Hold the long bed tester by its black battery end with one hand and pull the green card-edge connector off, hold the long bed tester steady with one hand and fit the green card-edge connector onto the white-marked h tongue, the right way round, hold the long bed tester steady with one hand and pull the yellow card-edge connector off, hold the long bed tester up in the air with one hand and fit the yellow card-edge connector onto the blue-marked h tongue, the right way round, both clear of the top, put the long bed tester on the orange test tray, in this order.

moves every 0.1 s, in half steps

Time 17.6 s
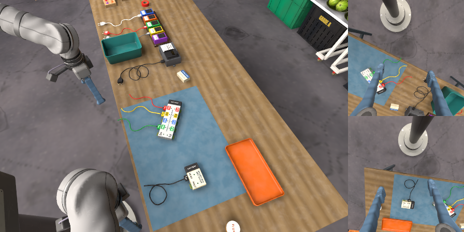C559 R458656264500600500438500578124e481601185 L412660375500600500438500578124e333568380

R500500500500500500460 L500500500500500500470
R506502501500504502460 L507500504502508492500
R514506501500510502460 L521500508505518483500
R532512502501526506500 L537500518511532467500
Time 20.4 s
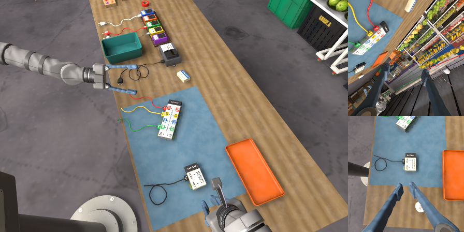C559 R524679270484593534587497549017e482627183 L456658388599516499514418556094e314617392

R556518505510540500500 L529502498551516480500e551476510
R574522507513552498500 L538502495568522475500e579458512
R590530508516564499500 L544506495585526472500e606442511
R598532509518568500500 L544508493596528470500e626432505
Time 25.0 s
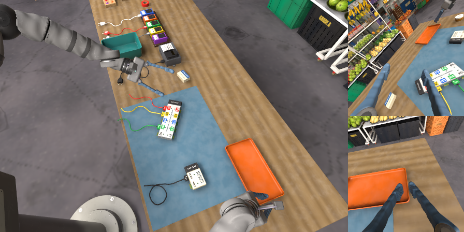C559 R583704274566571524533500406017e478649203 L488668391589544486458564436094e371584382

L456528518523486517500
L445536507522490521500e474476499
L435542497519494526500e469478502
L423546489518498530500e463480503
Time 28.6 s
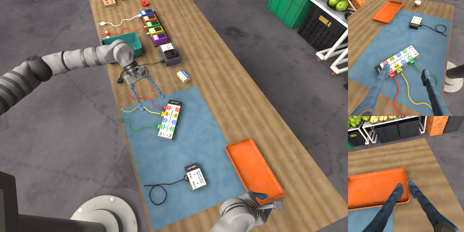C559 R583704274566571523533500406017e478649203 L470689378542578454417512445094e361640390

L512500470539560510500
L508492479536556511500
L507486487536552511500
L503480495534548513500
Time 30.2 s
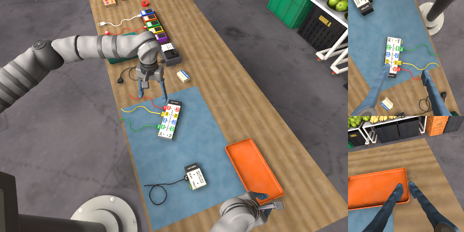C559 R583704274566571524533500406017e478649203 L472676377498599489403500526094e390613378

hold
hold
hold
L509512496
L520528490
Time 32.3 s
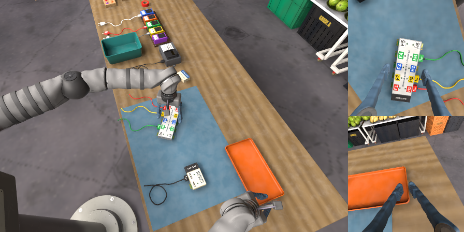C559 R584708274566571524533500406017e478649205 L489708368497600490403500525087e409631359

R506542501500502498500 L500538500
R502532500 L500530500
R500522500
L500508500
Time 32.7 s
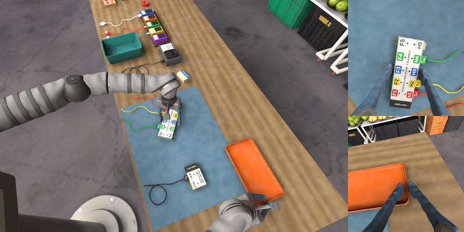C559 R585714274567571523532500405017e477650208 L489714368498600492403500525082e409634359

hold
R500504500498500502483 L500500500500500500460
L500500500500500500460
L500500500500500500460
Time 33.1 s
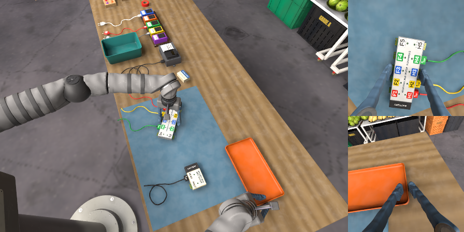C559 R585714274567571523532500405017e477650209 L489714368498600492403500525082e409634359

R500504500500500500500
R500504498 L500500500500500500460
L500504500500500500460
R498502500 L500504500498498500490
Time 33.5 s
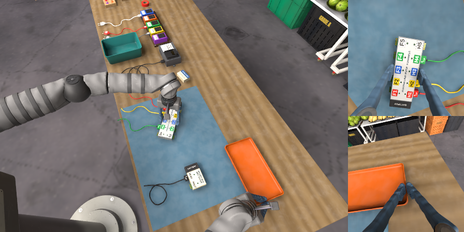C559 R585714274567571523532500405002e477650209 L489713368498600492403500525069e410634359

R490500498500504500500 L499504496498496500490
R479498494500510500500e505494473 L496504491498490500490
R457496489500518500500e511484455 L489504482500480500500
R440496486500524500500e514472450 L485504471500470500500
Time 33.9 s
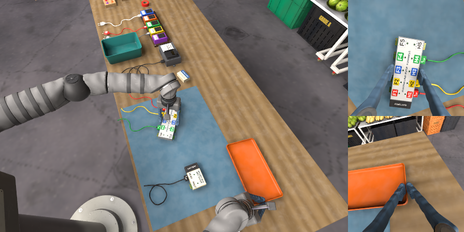C559 R582714274568570520527500404002e478650205 L488713367498600492402500521069e408634360

R425496485500530502500e515462456 L483504464500466500500
R419498486500532502500e516454473 L479504461498462500500
R417500487500534502500e515452489 L480504459498460500500
R414500489500536502500e513450505 L478504459498460500500
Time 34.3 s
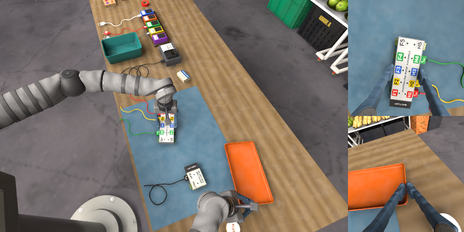C559 R569713271571570508510501401002e480643199 L485713362500600492400500500069e403634366

R416500491500536502500e510450520 L480504459498462500500
R415498495498536502500e509450535 L481504464498464500500
R414500499498536502500e505452546 L485504471498470500500
R416500502498536502500e503450556 L488504477498478500500
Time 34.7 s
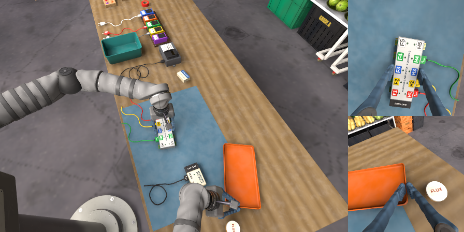C559 R556713270571570495492501400002e482635203 L483713356501600493402500482069e399636369

R418500504500536502500e499450567
R421502507500534502500e496450571
R433502507500528502500e493462564
R452502505498522502500e492474549 L499504496
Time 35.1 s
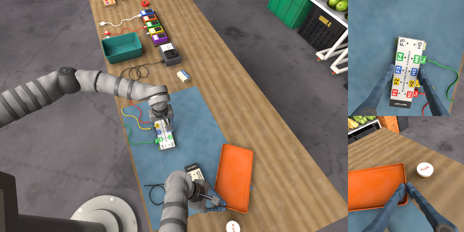C559 R543714271569570481472501404002e482627213 L482713355502600493403500476069e398636370

R473502503e494486529
hold
hold
hold
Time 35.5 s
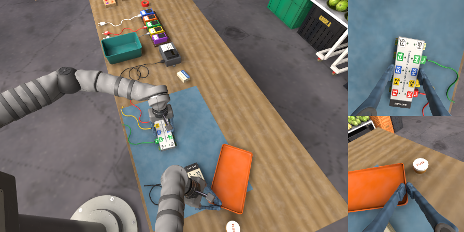C559 R538714271567570475465500406002e481625217 L482713355502600493403500476069e398636370

R498502500500500500511 L499504496498498500515
hold
hold
hold
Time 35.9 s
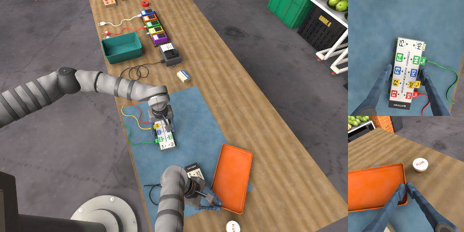C559 R538714271567570475465500406011e481625217 L481714354502600492403500475084e398636370

hold
hold
R502502502
R502492502 L500492500
R501476504500498502513 L500484500
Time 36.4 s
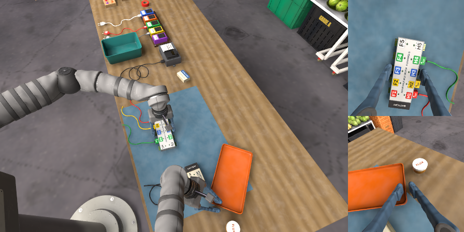C559 R538713271566570475465500406017e481625217 L481713354502600492403500475084e398636370

R499452506500496502500 L500470502
R494434511500488502500 L499460506498500500520
R481438525499470506500 L497456516494500499500
R468454538496450509500 L495462527490500498500
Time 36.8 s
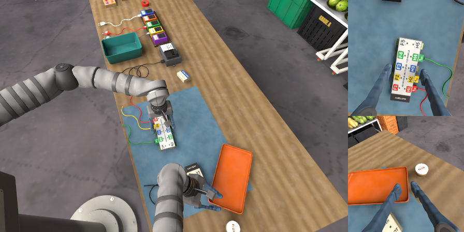C559 R536704274567572482475499403029e482618214 L481707356503599490403500475088e397633372

R457470551493434513500 L489474543486500497500
R452480558493424515500 L487484555482500496500
R447482563493420517500 L485490562480500496500
R444484564495418517500 L485494564479500494500
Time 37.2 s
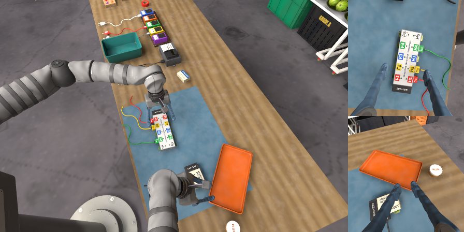C559 R528700283563577507519494402029e483613205 L479704365505598480403500475104e393632375

R444482564495416517500e502482449 L485494564479500494500
R445482562495416517500 L485494564479500494500
R443482562495416517500 L486494560480500496500
R441484562495416517500 L487496555482500496500
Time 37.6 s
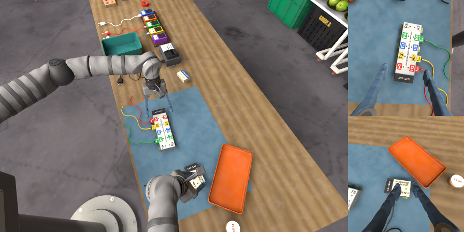C559 R518697294546584531563494423029e483611197 L476703375508595468403500475104e390633377

R443482562495416517500 L490496541489502496500
R443482562493416517500 L492498529493502496500
R441486562491416513500
R441492562490414508500 L498500508498500500500
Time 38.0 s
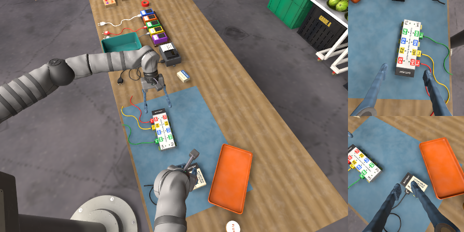C559 R508695304520588542592497462029e483609198 L475703380509593464403500476104e390633377

R439498559487412502500
R441502560484408497500
R439504559483408493500
R439506559483408493500
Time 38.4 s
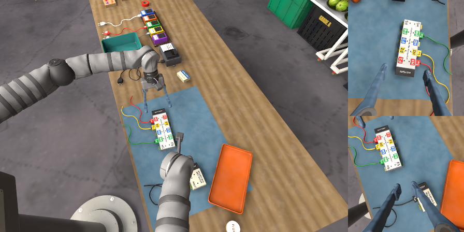C559 R498695314500592539599494514029e482611208 L475703380509593464403500476104e390633377

R440508557483408493500
R440506557484408491500
R440506557484408491500
R442506556484408491500
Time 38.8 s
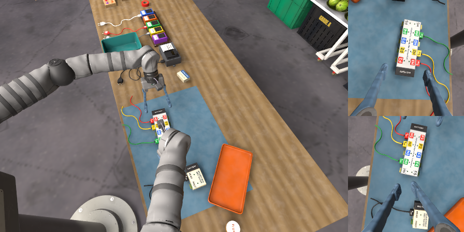C559 R487696323487596525577494563029e478612226 L475703380509593464403500476104e390633377

R442506556482408490500
R444508556484408491500
R444512554486408489500
R449518551489406485500
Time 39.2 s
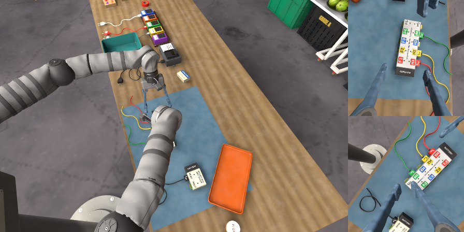C559 R478698333483598508533498594029e468614247 L475703380509593464403500476104e390633377

R454526548493406484500
R461530543495410483500
R469528535499428485500
R479522524500446488500
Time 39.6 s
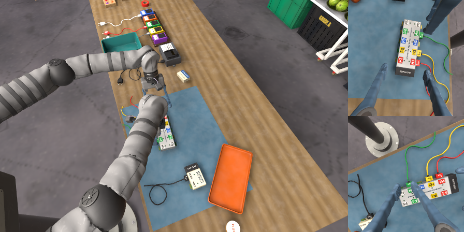C559 R471702340491600499485500599029e456618261 L475703380509593464403500476104e390633377

R489512514502470492500
R496506507501486496500
hold
hold
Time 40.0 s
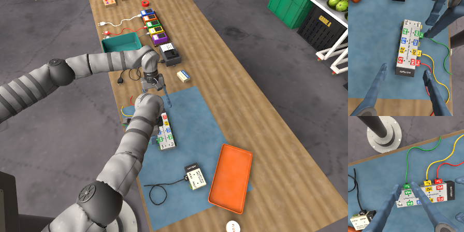C559 R470704341493600498475500597029e454618264 L475703380509593464403500476104e390633377

R500500500
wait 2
R498516500 L500518500
R498532502 L500536500500500500480
R498550502 L500552498
R500556502 L500556500
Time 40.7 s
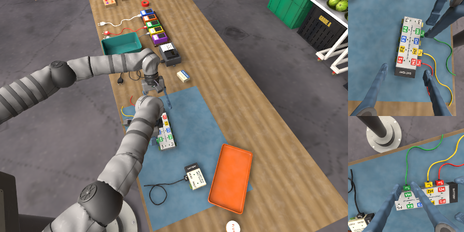C559 R470708341493600498476500597029e453621264 L475707380509593464403500476104e391635376

R500552500 L500550500
R502540500 L502540500
R502524500 L500524500
L500512500
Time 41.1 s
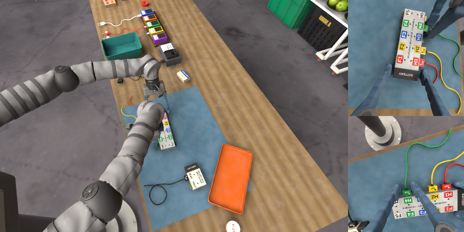C559 R470715341493600498476500597029e451627265 L475715380509593463403500476084e392639374

hold
hold
R500500500500500500471 L500500500500498500460
L500500500500498500460
L500500500500500500460
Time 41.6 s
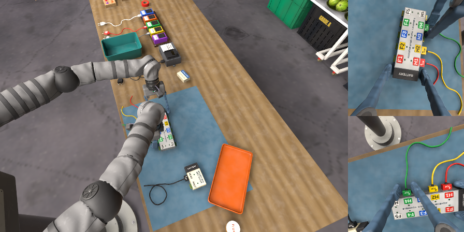C559 R470716341493600498475500597029e451627265 L475715380510593464403500475084e392639374

hold
L500498500500500500460
L500498500500500500490
L500498500500500500490
L500498500500500500490
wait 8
R498500500500502500500 L500506500
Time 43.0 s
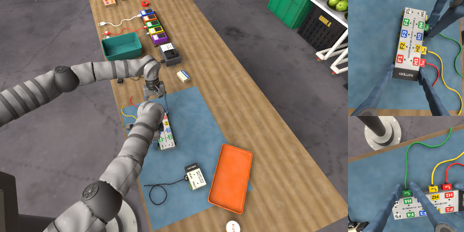C559 R470716341493600499476500597022e451627265 L475715380509593464403500475069e392639374

R494500501500504500500 L500510500
R487500502500508500500 L500510500
R482500500500510502500
R475500501500510502500
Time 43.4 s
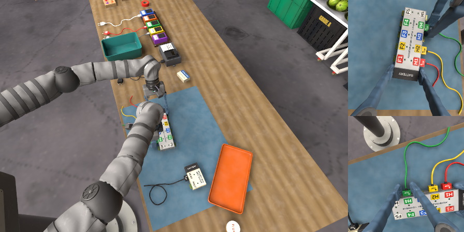C559 R469716341494600499479500598023e452627265 L475715380509593463403500477069e393639374

R471500500499508504500
R467500500500508502500
R467500500500506502500
R473500501500504502500
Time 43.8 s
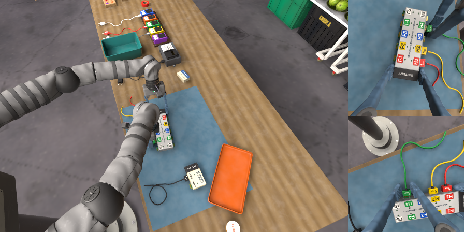C559 R465716341493600499484500599022e453625264 L475715380509592463403500477069e393639374

hold
hold
hold
R503500484500498500500
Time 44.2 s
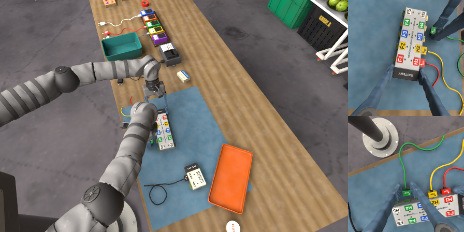C559 R464716341493600499485500599022e453625264 L475715380509592463403500476069e393639374

R510500469500496500500 L500510502502498500513
R518500451500492500500 L500504500500500500500
R521500445500492500500 L500498500
R521500455498492500500 L500484498
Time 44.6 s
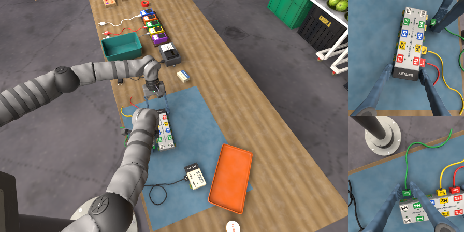C559 R466716335493600499481500598022e460622258 L475716380509592463403500476082e393639374

R520500473 L502468492498500500500
L505464476494500499500
R507500497 L509466455490500498500e491502506
L517478424482502496500
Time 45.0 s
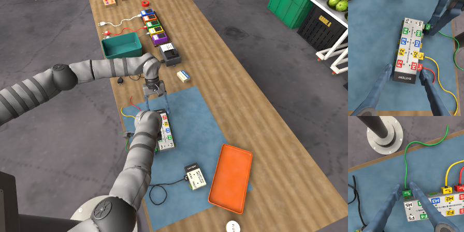C559 R468716331493600498479501598022e462621255 L476710377510591461403500476082e391638376

L522490402478502496500
L524500393476502495500
L522506398476502495500
L516516428482500496500
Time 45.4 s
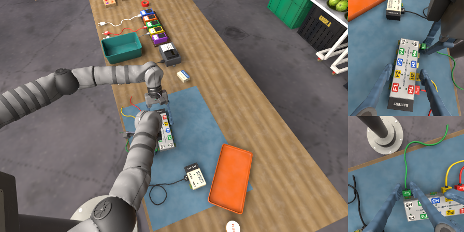C559 R469716331493600498479501598022e462621255 L480709360512586450403500477082e391642374

L511524457488500498500
L504522482
L502512492
hold
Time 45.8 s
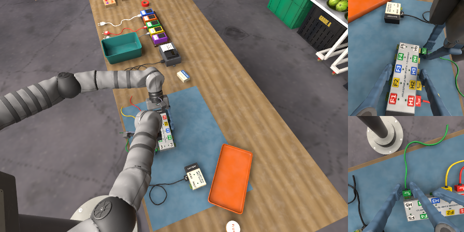C559 R469716331493600498479501598022e462621255 L481713354512583445403500477082e392645372

L500500500500500498460
L500500500500500500460
L500500502500500500460
hold
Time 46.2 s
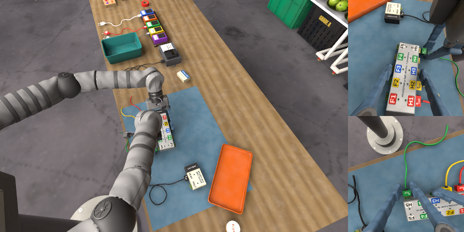C559 R469716331493600498479501598022e462621255 L481713354513583445403500477082e392646372

hold
hold
hold
hold
L500500500500500500460
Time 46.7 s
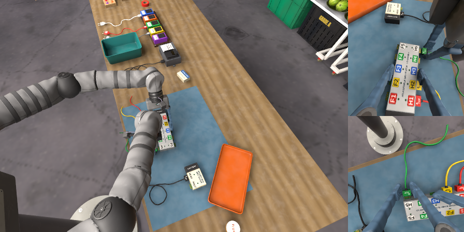C559 R469716331493600498479501598022e462621255 L481712354513583446403500477069e392646372

L500500500500500500490
L500500500500500500490
L500500500500500500490
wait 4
R504498501502500500500 L500504500
R508498502 L500506500
R512498502 L500508500
R512500502500498500500
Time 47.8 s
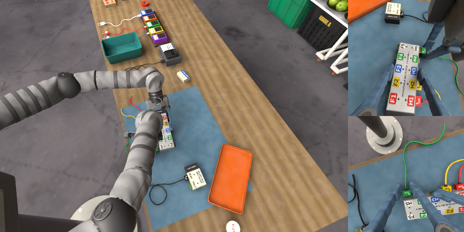C559 R469715331493600499479500598023e462621255 L481712354513583445403500477069e392646372

R514500503500498498500
R518500504
R524500505500498498500
R525500505500498498500
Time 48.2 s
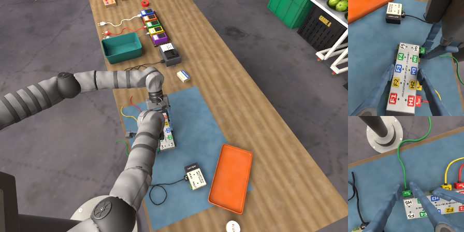C559 R471715332493600498478500598023e461622256 L482712355514583446403500476069e392646372

hold
hold
L493508495500506502500
hold
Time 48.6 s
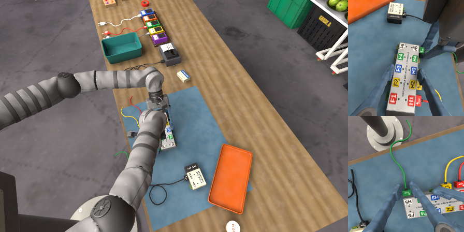C559 R472715332493600498478500597023e461622256 L482712355514583446403501475069e392646372

hold
hold
hold
hold
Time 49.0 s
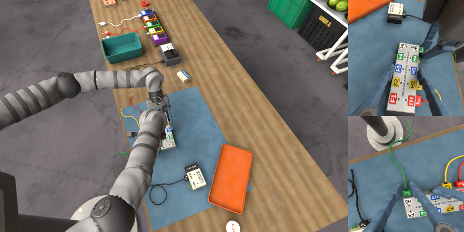C559 R473715332493600498477500597023e461622256 L482712355514583446403501475069e392646372

R510498500
L493508495500508502500
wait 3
R512500502
hold
R514500501
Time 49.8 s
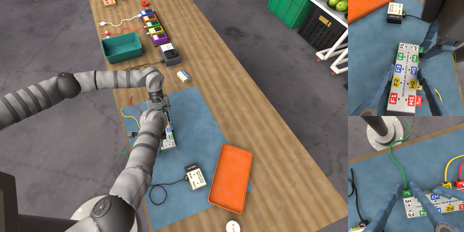C559 R473715332493600498477500597023e461623256 L482712355514583446403501476069e392646372

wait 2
R508500502500498498500 L493506495500506502500
R506500501500498500500 L493506495500502502500
R504500501 L493506495500500502500
R502500500 L493506495500496502500
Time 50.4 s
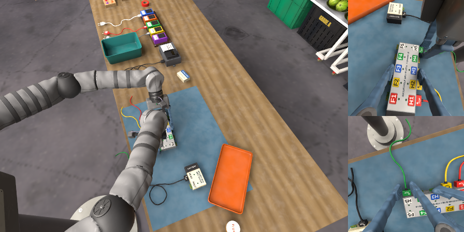C559 R473715332493600498476500597023e461623256 L482712355514583446403501476069e392646373

R498500500
R496500499
R494500499
hold
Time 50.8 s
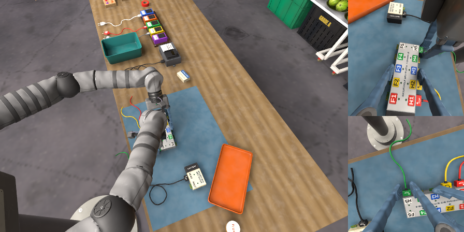C559 R473716332493600498476500597023e461622256 L481713355515583446403501474069e391646373

hold
hold
R502498500
R506498501500498500510 L499506496500500502513
R506500501500500500507 L498504498
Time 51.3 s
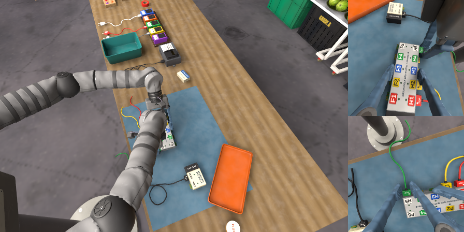C559 R473715332493600498476500597023e461622256 L481713355515583446403501475069e391646373

R506498501 L500498500500500500500
R504492501502502500500 L499486506502500500500
R500486500503502505500 L495476515506500501500
R496472501504504509500 L487476544517500505500
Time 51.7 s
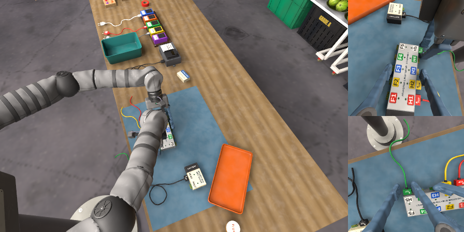C559 R473714332492600499477499597030e461622255 L481711356515584447403501475082e390645374

R495462497507508514504 L479484575527498509500
R496456489510512520500 L474492599536498511500
R502456480515518527500 L473498607538498512500
R504458472517522536500 L478510591535500509500
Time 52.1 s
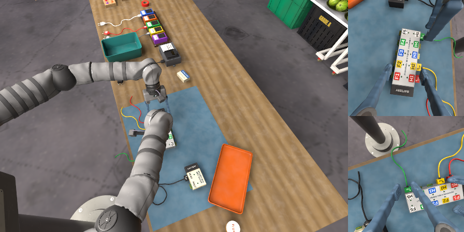C559 R472708330482598505484492598030e466619249 L477709370510592463403500474082e389638377

R507460467520524541500 L482524570527500507500
R507462465520524543500 L490534541
R509462465520524541500 L494536521509500504500
R508470471516518534500 L498526510
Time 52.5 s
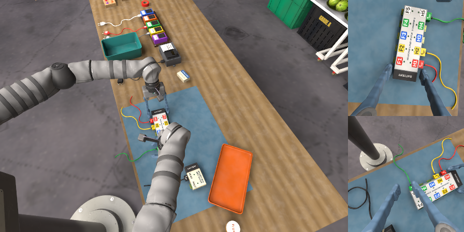C559 R473702326464592518499480598034e475622234 L475713379507596474403500474082e390638377

R506478479513514525500 L499514504502500500460
R502488488 L500504502500500500460
L500502500500500500460
hold
